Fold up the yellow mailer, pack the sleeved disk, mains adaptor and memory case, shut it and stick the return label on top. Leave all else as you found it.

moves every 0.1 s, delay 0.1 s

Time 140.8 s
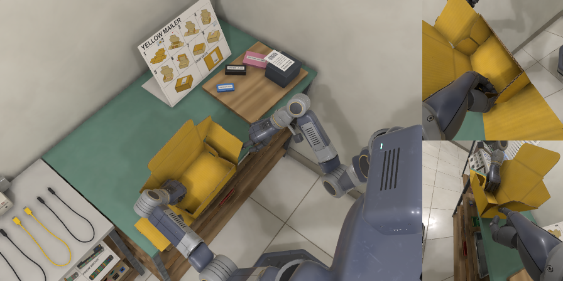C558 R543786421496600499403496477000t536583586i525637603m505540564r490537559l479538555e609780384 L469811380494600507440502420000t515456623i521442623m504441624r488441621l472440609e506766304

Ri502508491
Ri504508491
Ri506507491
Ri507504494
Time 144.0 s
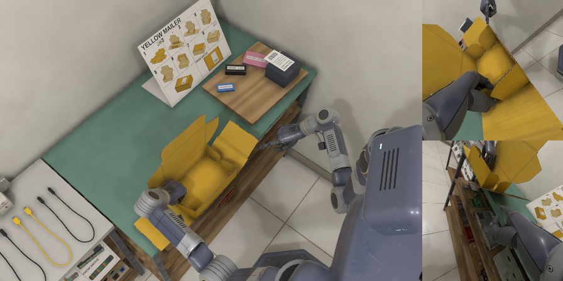C558 R572814436486599499401486495000t536583586i527644596m505540564r490537559l479538555e614782369 L469811380494600507440502420000t515455622i521441624m504441624r488441621l472440609e506766304

R508506495
hold
hold
R490481490500504504500
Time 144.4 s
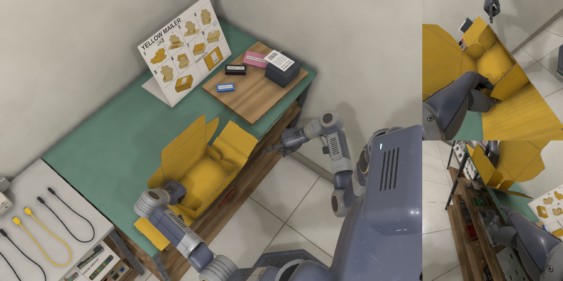C558 R575816434486599499401486495000t536583586i527644596m505540564r490537559l479538555e614783366 L469811380494600507440502420000t515455622i521441623m504441624r488441621l472440609e506766304

R481463480500507508500
R477456476500508509500
R476458477500508509500
R473464480500507508500
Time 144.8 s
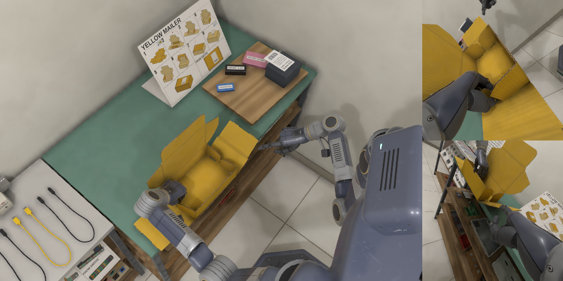C558 R567801426476597502403476505000t536583586i527644596m505540564r490537559l479538555e614783358 L469811380494600507440502420000t515455622i521441624m504441624r488441621l472440609e506766304

R468471482500507507500
R463479485501506505500
R460485488501505504500
R458488489501505503500
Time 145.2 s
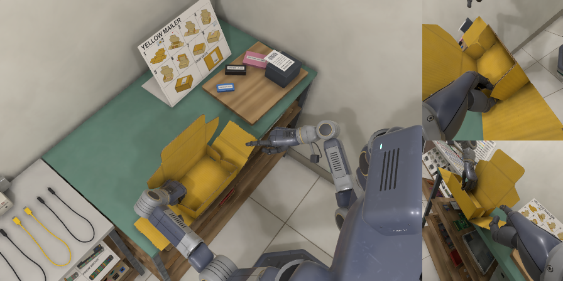C558 R552790419468594505407467514000t536583586i527644596m505540564r490537559l479538555e615782351 L469811380494600507440502420000t515455622i521441624m504441624r488441621l472440609e506766304

R457489489501506503500
R457489489501506504500
R458489489501505504500
R458489490501505503500
